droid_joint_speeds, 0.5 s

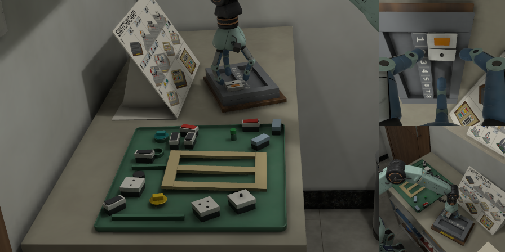R joints 39 39 80 7 55 -31, 437 -369 73, 0 1 -100, 98 -21 0, 64, tips 0 -41 146, 35 20 146, -33 19 146. Torso joints 267. Base. Camera 293 1327 770, 15 -88 -45, -99 -12 -9

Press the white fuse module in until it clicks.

[-0.02, -0.06, 0.03, -0.03, 0.01, 0.03, 0.81, 0.000, 0.031, 0.001, -0.029, -0.017, 0.001, 0.023, -0.013, 0.001, 0.000, 0.000, 0.000, 0.000]
